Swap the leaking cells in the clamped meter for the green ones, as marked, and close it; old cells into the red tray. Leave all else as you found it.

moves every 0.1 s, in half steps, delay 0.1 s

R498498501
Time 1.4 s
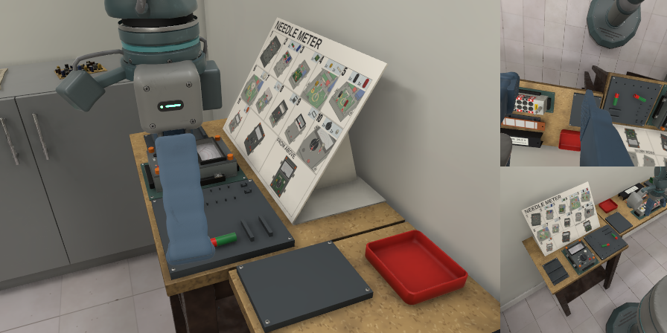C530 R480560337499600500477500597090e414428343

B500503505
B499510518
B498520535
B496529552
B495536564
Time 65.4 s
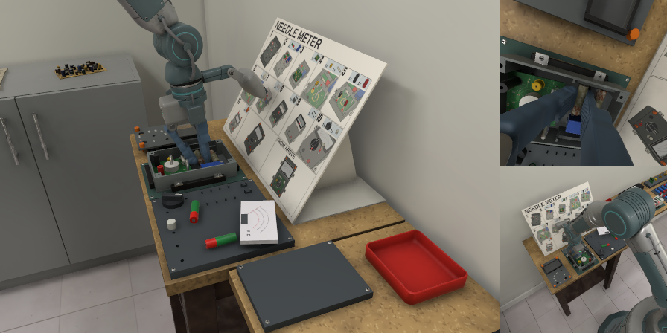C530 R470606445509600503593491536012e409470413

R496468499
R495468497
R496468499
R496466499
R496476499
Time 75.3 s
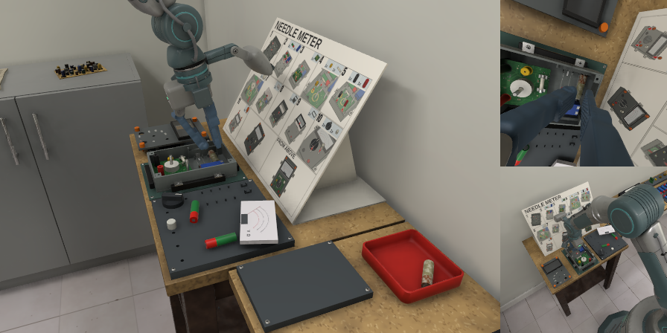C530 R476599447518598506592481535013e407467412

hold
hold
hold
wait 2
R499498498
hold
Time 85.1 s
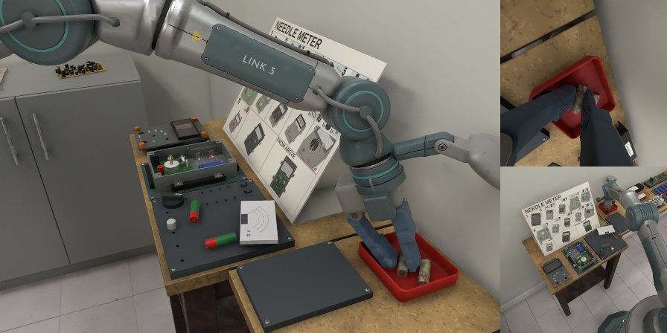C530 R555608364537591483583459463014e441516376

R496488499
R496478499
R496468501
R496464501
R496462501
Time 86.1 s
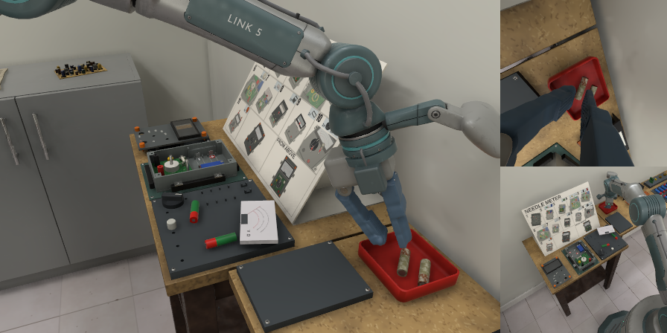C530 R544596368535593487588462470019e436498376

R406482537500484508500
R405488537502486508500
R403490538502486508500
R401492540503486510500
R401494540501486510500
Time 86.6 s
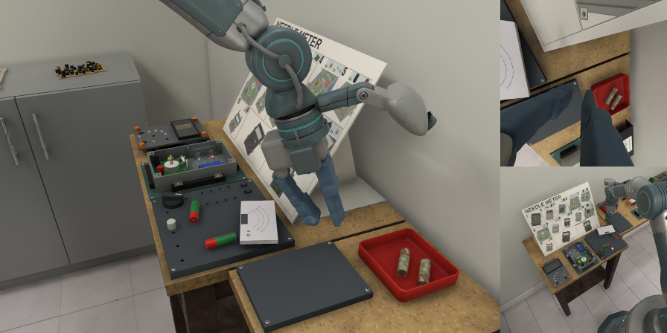C530 R523594377532594492592467480019e424478379

R403498538501486510500
R403498538500484508500
R403500538502484508500
R403502538503486510500
R405504537503486510500
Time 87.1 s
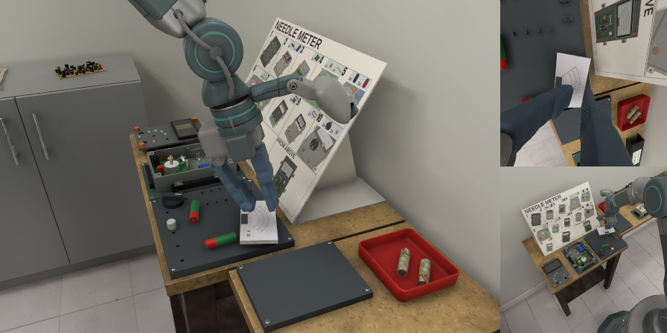C530 R498594386526596496596473492019e413465382

R405506539501486510500
R409508538500486508500
R416512534502486508500
R431514528502486508500
R447516519502490506500
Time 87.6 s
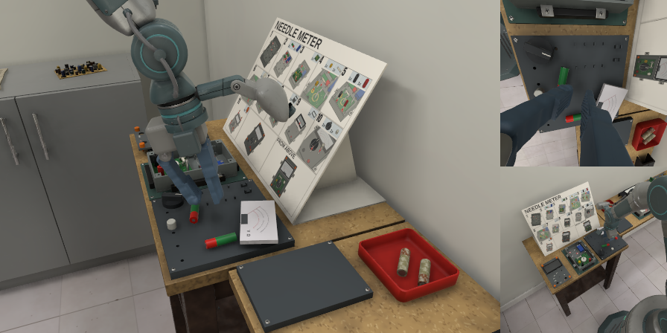C530 R477597394520598500598480504019e406459386

R466512514501494504500
R483506507
hold
hold
hold
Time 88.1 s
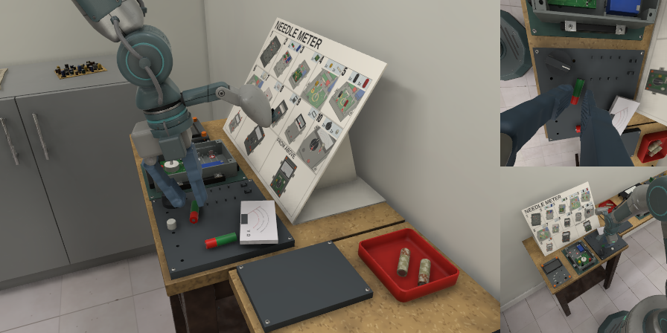C530 R473599396519598501598481507019e406459387

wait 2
R498512501500498500500
R498526501
R498530501
R498522499
R498512499500500500500
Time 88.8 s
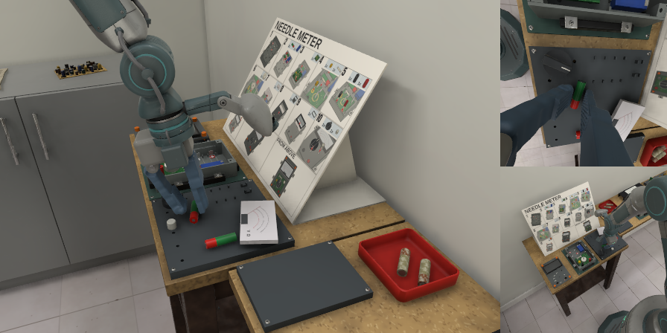C530 R473604396518598501598482508019e409462387

R496508501
R496502501
R494500502
hold
hold
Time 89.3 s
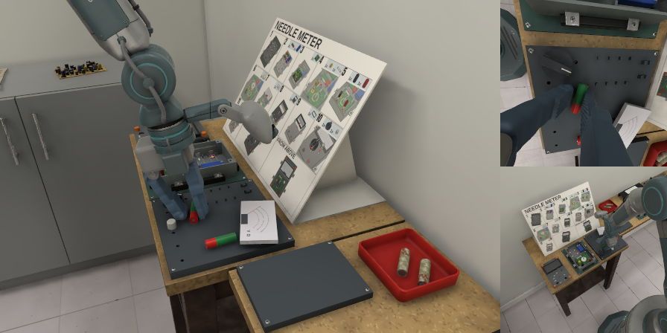C530 R473606396518598501598482508019e410462387

R496498501500500500489
hold
hold
hold
hold
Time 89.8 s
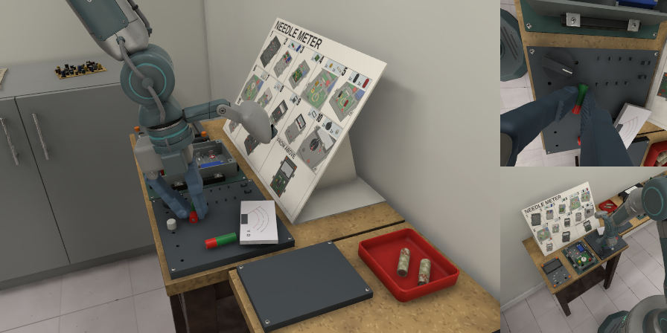C530 R473606396518598501598482508010e410462387

R498492499500500500497
R498488499500500500497
R498478501500500500497
R498472501500500500497
R498466501500500500497
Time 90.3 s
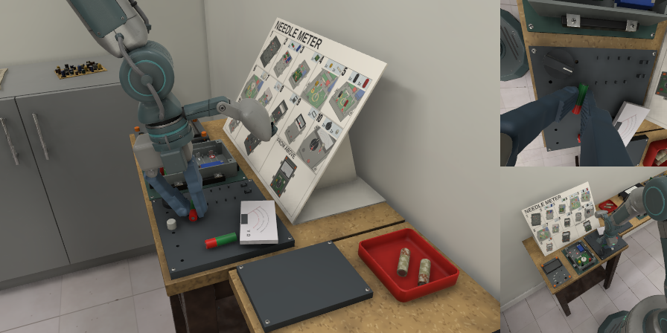C530 R473603396518598501598482508010e408461387

R498466501500500500497
R498476501500500500497
R498488501500500500497
R498498501500500500497
R498498501500500500497
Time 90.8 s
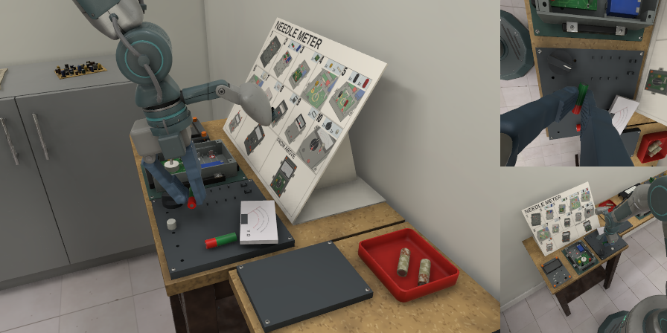C530 R473598396518598501598482508010e405458386

hold
R497494511498496501500
R497490532496492501500
R496488559495488504500
R494488581495486504500
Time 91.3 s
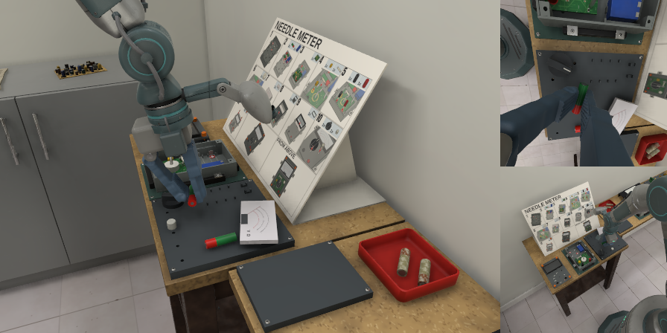C530 R472597401516599500598484513010e405458390

R494490595495486504500
R491494602495486504500
R492496606495486504500
R493502608497486505500
R491504602497486505500
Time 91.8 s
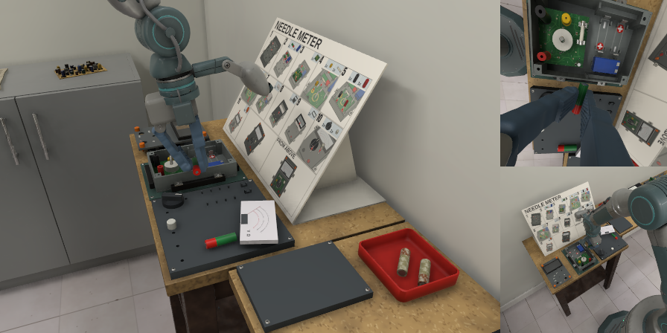C530 R471596424514599497596488524010e404462404

R492506591497486503500
R494510574497488503500
R495514557497490503500
R496512537
R497506518
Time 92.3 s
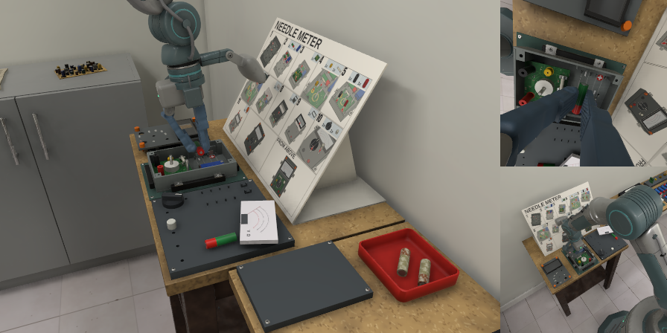C530 R470599443510599494594492534010e406467414

hold
R499496498
hold
hold
hold
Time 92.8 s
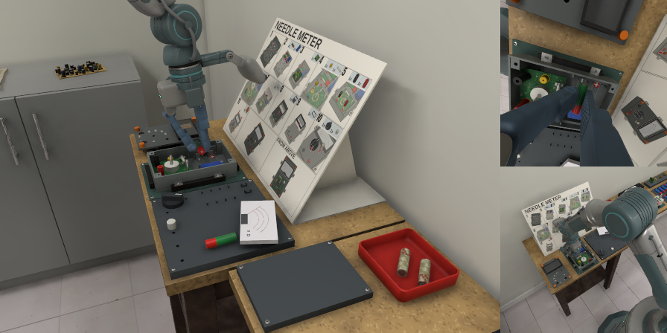C530 R470600445511599494594492535010e406468414

R499498498
R501498498
hold
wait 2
R498508499500498500500
R496518499
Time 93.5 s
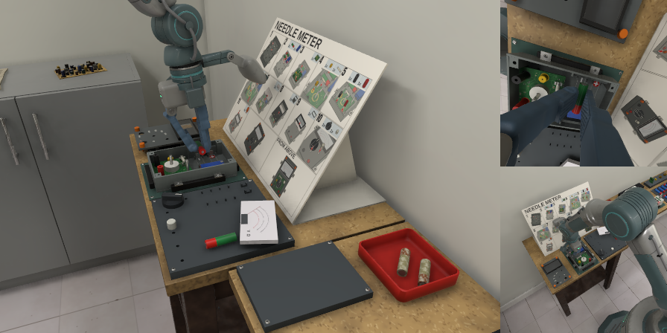C530 R470600444511599495593492535010e406468414

R496522499498498501500
R498518499
R498510501
R497502503502500499500
R495500504507500502500
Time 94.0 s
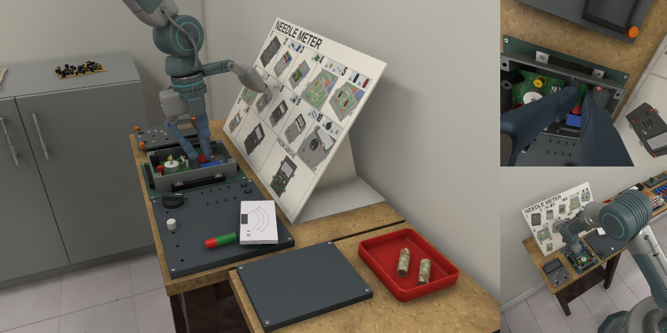C530 R470605445510599494593492536010e408470416

R496502501511500503500
R500504500514500504500
R500504500
R499506498504500501500
R499508498
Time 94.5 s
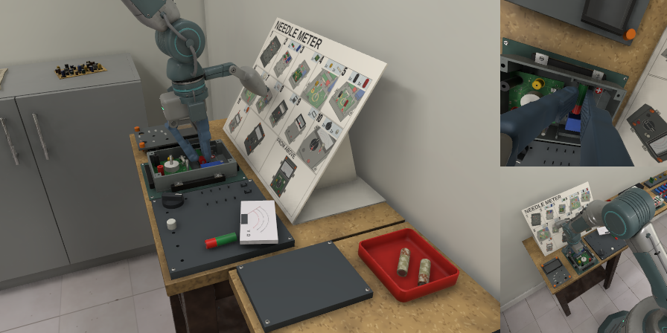C530 R470606445508600502593492535010e409470414

hold
hold
hold
R498500499502502501500
R498498499505502503504
hold
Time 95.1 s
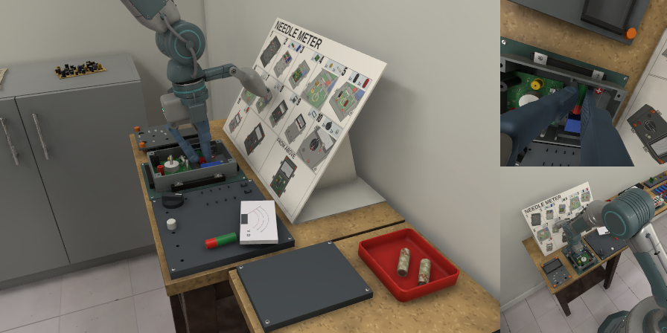C530 R470606445507600503594492534010e410471413

hold
hold
R498496499
R498488499
R498480499
R493472498496498507500
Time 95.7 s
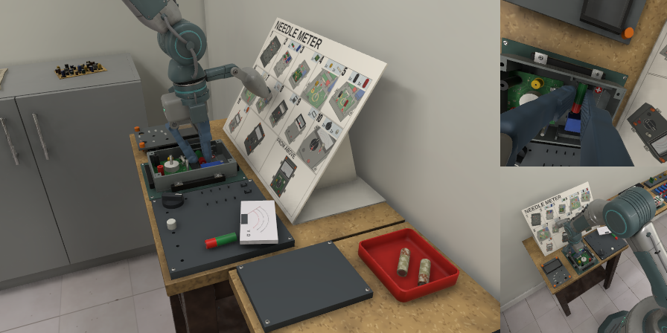C530 R470604445506600504594493534014e409470412

R490472494492496515495
R486480494491496513500
R482494495
R484506496
R491514498
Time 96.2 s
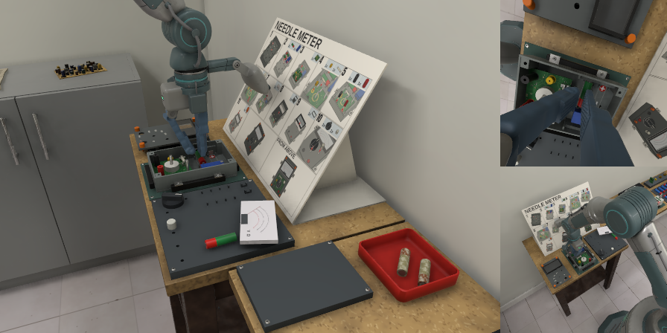C530 R467602444499600499593501536009e409469413

R498518499
R500518500
R498516499
R498512499
hold
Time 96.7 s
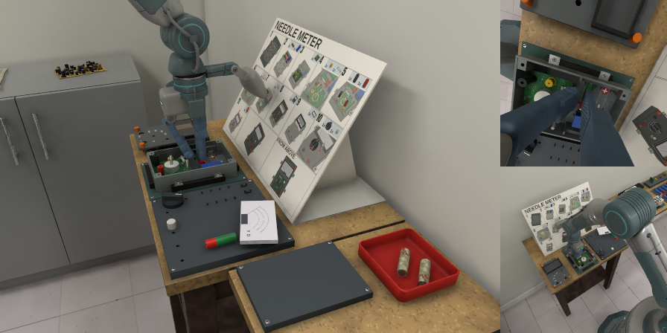C530 R467604444500600499593500536009e409471413

hold
R498500499
R498488499
R498476499
R497464497502498499500
R499468490504486499500
R504476478506470498510
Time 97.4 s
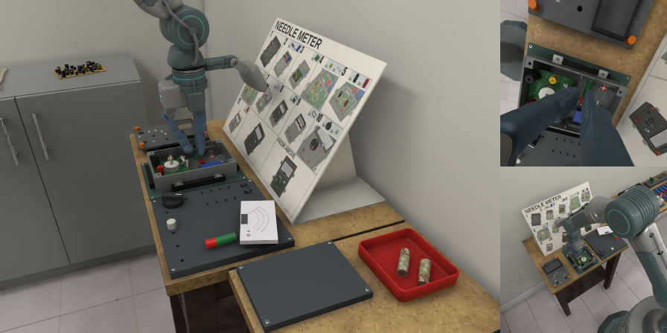C530 R467599443500600500592500540009e407467411

R508482462506462498500
R511482449507460496500
R513484442507462496500
R512486440507462496500
R514490438505462496500
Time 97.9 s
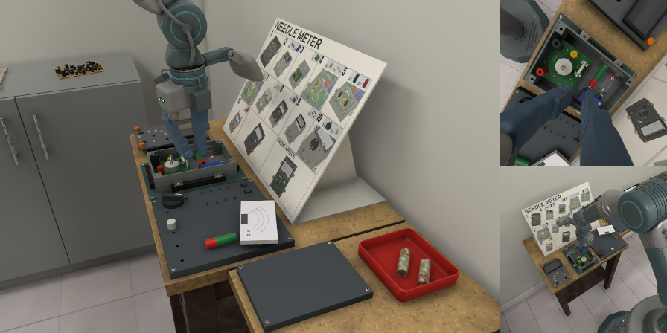C530 R470595431501600507573494568019e407463402

R514490438505460496500
R514492438506460498500
R514492438506460498500
R513496436505460496500
R511496437507462496500
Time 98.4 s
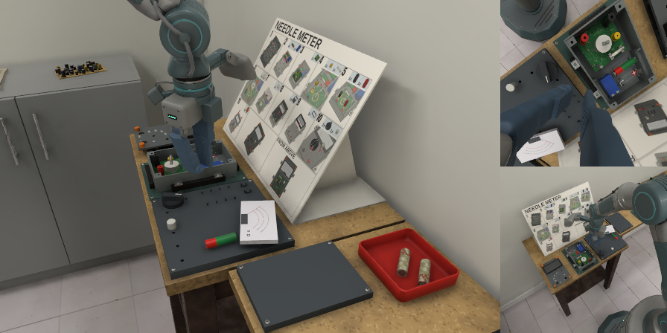C530 R474594415500599513546488588019e409462392

R509498437505462496500
R512498439506460498500
R512498439505460496500
R511500437505460496500
R511500437505462496500
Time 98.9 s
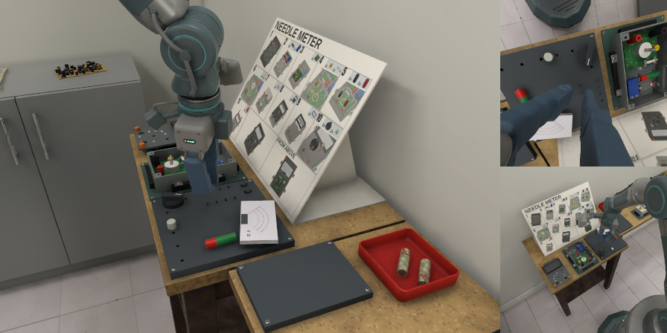C530 R478594400497598519513482597019e412464382

R512504439506462498500
R511506437506460498500
R512508439507460496500
R509508443507460496500
R507510452505462496500
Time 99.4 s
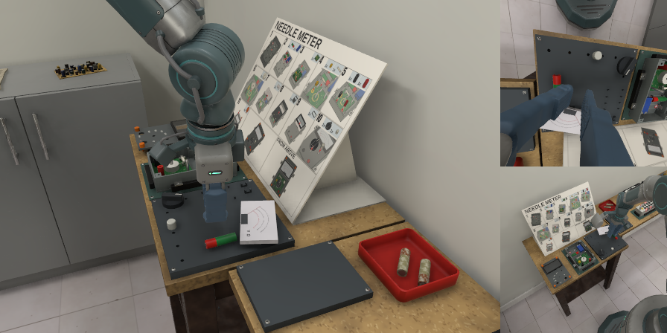C530 R481596384492597524479475594019e417469373

R506512463503470497500
R503514474502478499500
R501508487502488499500
hold
hold
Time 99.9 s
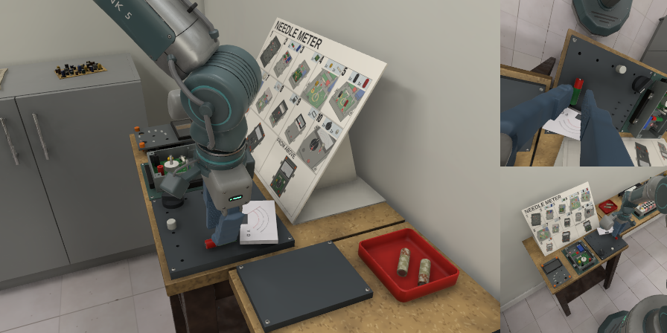C530 R483599378489596525462473589019e420473369

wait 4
R496496501
hold
hold
hold
R498512501
R499526502498500499500
R497530503
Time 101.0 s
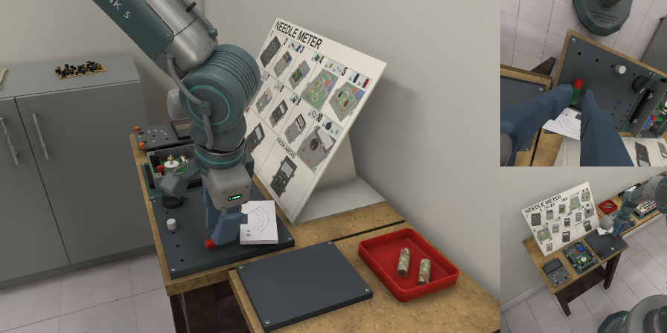C530 R483601379489596524463474589019e421474369

R496522501
R496514499
R498508499
hold
R499500498
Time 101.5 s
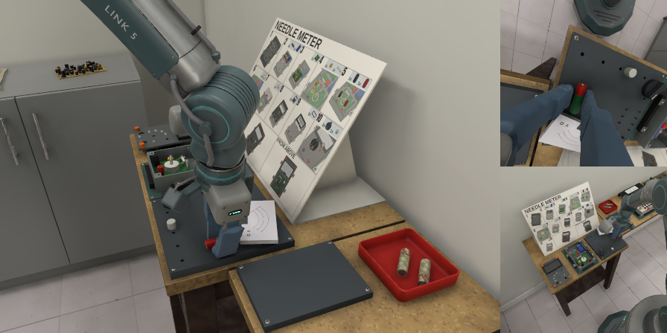C530 R483605379490597524463474589019e422476369

R499498498500500500489
hold
hold
hold
hold
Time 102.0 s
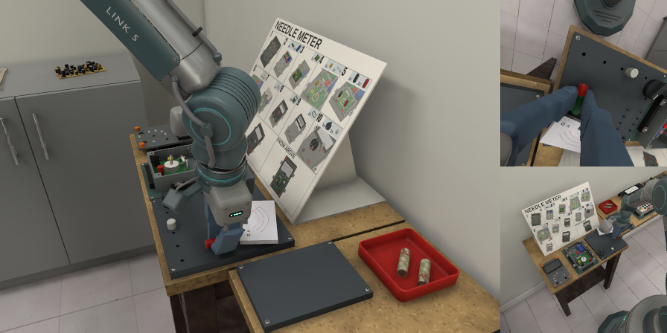C530 R483606378489597524463474589011e422476369

hold
R498496501500500500496
R498490501500500500504
R498482501
R496474501
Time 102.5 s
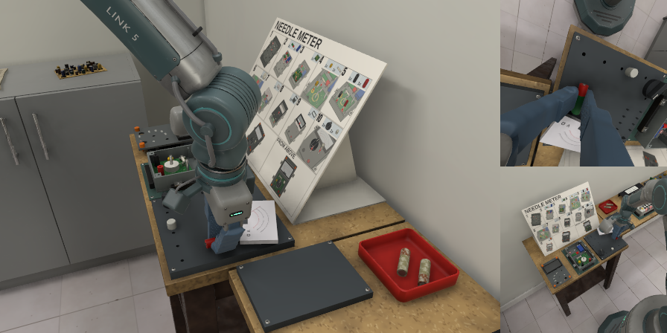C530 R483605378489597524463474589011e422475369

R496470501
R498466501
R498470501
hold
hold
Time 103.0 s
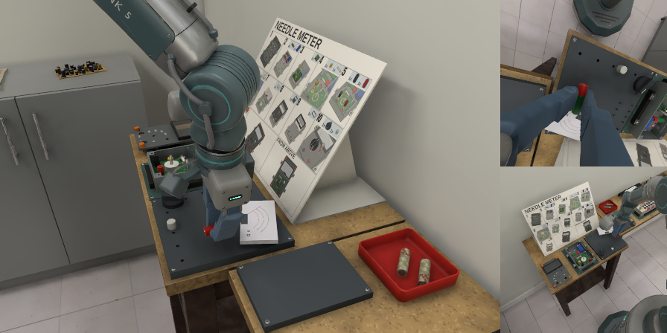C530 R483598378489597524463474589011e419472369

hold
hold
R497494513500516500500
R495490528501530502500
R494488545501540502500
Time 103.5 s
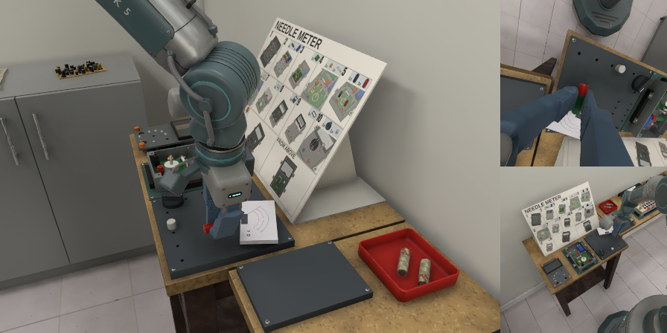C530 R483598380491597524469474591011e419471370

R493490556501540502500
R493492564501540502500
R494492566501538502500
R494494566501540502500
R494494566500540500500
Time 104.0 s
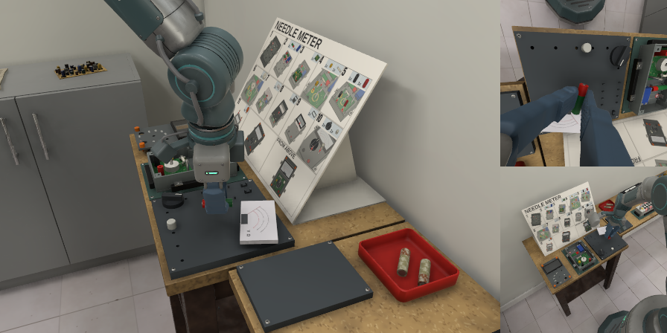C530 R482597394497597526502474597011e415467378

R492496567500540500500
R492496567501538502500
R492496567501538502500
R494496566501540502500
R492496567501540502500
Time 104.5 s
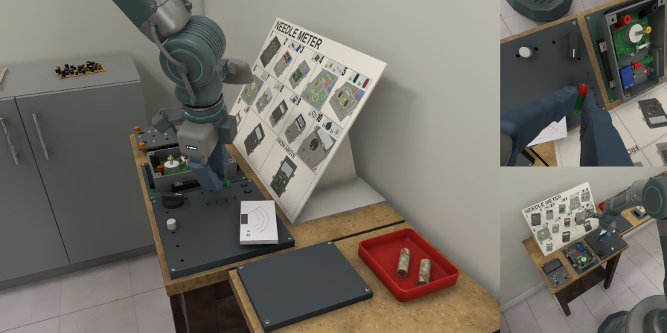C530 R480596411504597525536475590011e412464387

R491498565499540502500
R491498565499538502500
R491500565501540502500
R493500564500540500500
R491500565500540500500
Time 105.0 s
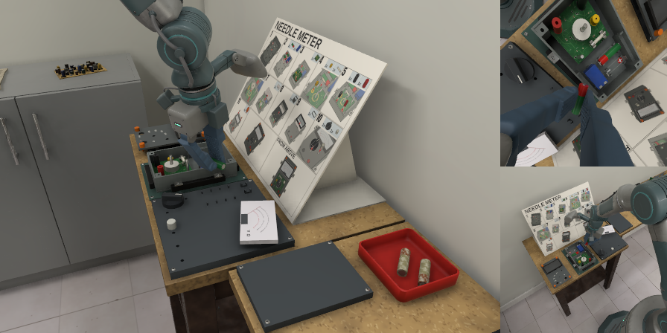C530 R478597427510597521566477572011e409464397

R491502565501540502500
R491504563501540502500
R493506558501540502500
R494504552501538502500
R494506539501532502500
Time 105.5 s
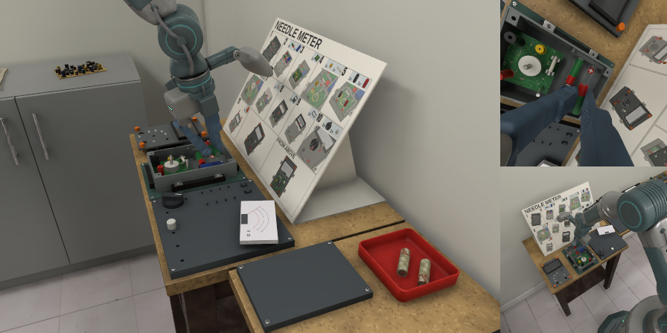C530 R477598443515598516587479545011e408466407

R495508526500524500500
R496504514500512500500
R497500505500504500500
hold
hold
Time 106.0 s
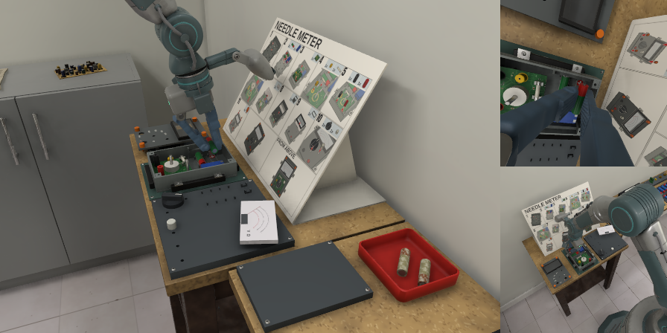C530 R476600448517598513592480533011e408467410

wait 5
R500508500
R500518500501502502500
R502522499
R502516499
R499508498
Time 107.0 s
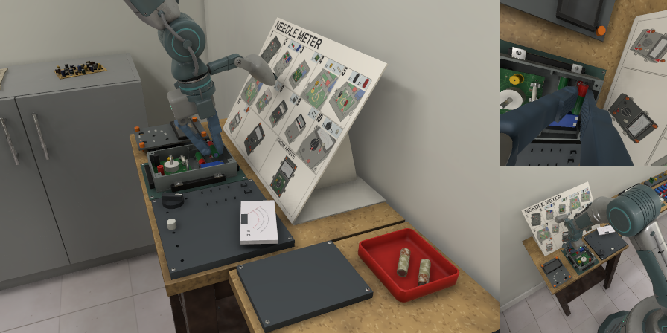C530 R477604447516598513593481532011e410470411

R499502496499500498500
R497500497493500498500
R497502497488500495500
R499506498488500495500
R499506498491500496500
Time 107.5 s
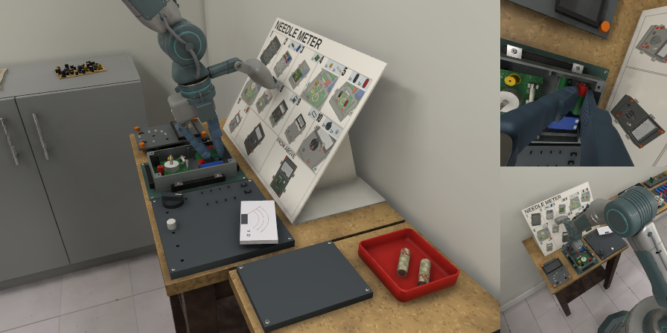C530 R477605447518598508592480533011e409470413

R499508498
R498508499
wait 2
R498502499
R498498499500500500510
R498498499500500500504
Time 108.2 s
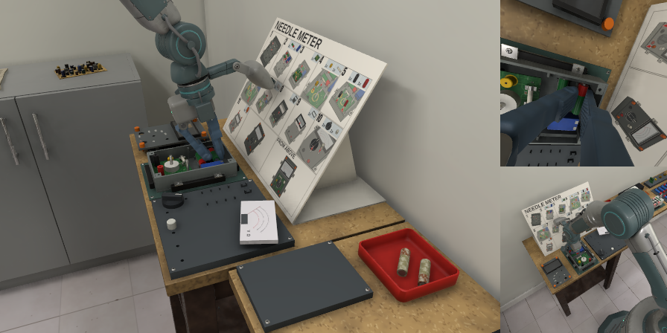C530 R477606447519598505592480533011e410471414

hold
hold
R496498499
R496492499
R496484499501500502500
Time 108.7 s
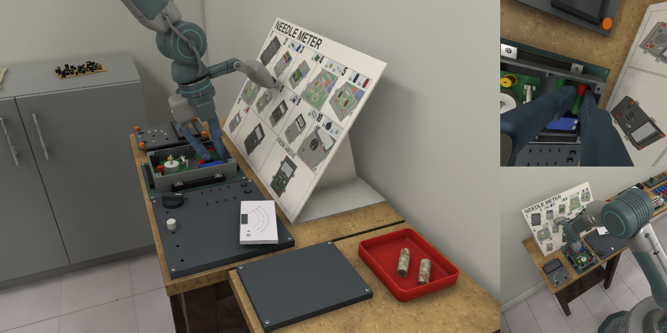C530 R477605447519598505592480533014e409471414

R491478496497498511500
R488476495495496520500
R482484495496496516500
R479494493
R484504494
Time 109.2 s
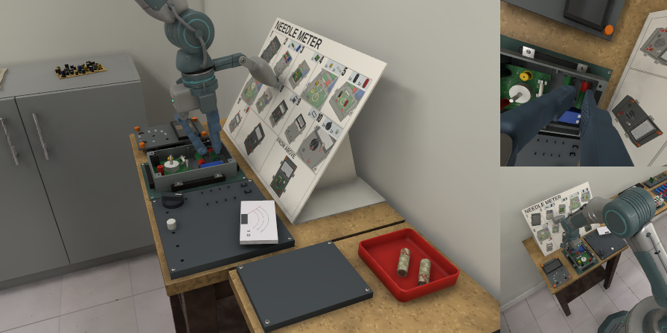C530 R474602446509600503593490535015e409470413

R493512498500500500500
R498518501
R498520501
hold
R498512499
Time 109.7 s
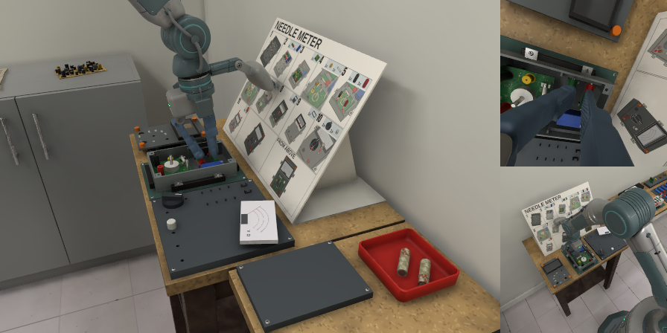C530 R474604446510599503593490535015e410471413

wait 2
R498500499
R498488499
R498476499
R497464497
R504460484506504500500
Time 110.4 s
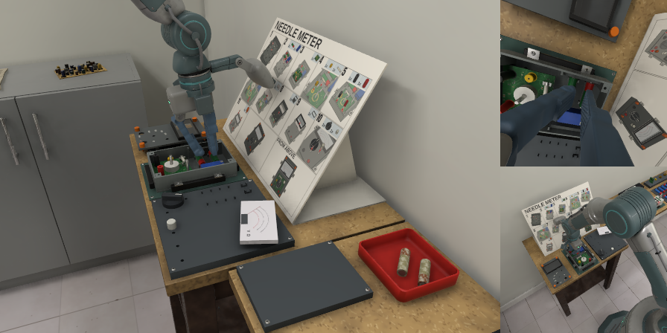C530 R474601446509600503593490536015e408469412

R516462468510508499540
R530464444512510499540
R538466429514510498540
R543472415515512500539
R547476410515512500500
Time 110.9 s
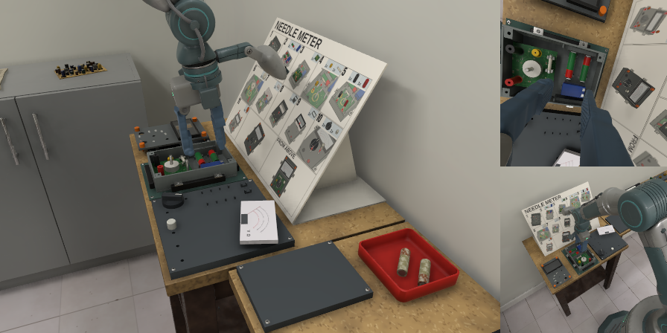C530 R481592432510599513596487526055e409464400

R548484405512512499500
R548490405512510499500
R548494405512510499500
R551498407514512498500
R549502407514512498500
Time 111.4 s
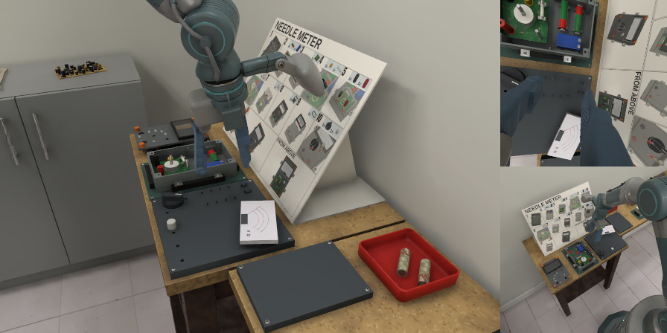C530 R494590409512596524598484515063e414466385

R545508408512512499500
R541514418512512499500
R536520428512510499500
R527524447510508499500
R518522462508506498500
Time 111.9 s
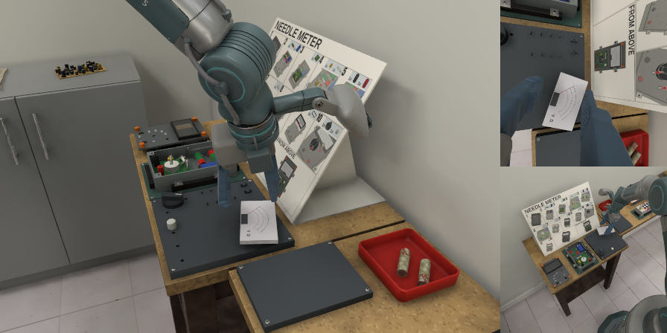C530 R506596389515593534598483504063e422475372

R508514483
hold
hold
hold
hold
